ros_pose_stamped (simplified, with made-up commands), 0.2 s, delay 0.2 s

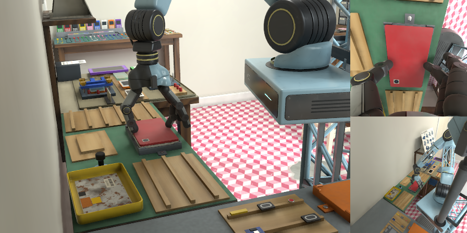R 454 -50 49, -1 -1 -100, -97 -25 1, 79, tips 0 -53 176, 30 95 176, 0 50 178, -30 95 176. Base. Camera 428 1025 442, -4 -94 -33, -100 5 -4
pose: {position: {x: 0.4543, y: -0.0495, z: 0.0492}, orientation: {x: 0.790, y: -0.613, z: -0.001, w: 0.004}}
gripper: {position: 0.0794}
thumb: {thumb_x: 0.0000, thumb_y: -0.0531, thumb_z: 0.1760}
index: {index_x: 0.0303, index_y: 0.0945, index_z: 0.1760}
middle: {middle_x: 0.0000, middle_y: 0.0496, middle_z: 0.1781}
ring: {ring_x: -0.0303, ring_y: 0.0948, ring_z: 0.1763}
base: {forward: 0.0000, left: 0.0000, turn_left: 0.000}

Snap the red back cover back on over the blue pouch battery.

pose: {position: {x: 0.4539, y: -0.0504, z: 0.0405}, orientation: {x: 0.789, y: -0.615, z: -0.003, w: 0.007}}
gripper: {position: 0.0647}
thumb: {thumb_x: 0.0000, thumb_y: -0.0456, thumb_z: 0.1759}
index: {index_x: 0.0303, index_y: 0.1013, index_z: 0.1734}
middle: {middle_x: 0.0000, middle_y: 0.0380, middle_z: 0.1770}
ring: {ring_x: -0.0303, ring_y: 0.1012, ring_z: 0.1733}
base: {forward: 0.0001, left: 0.0000, turn_left: 0.000}
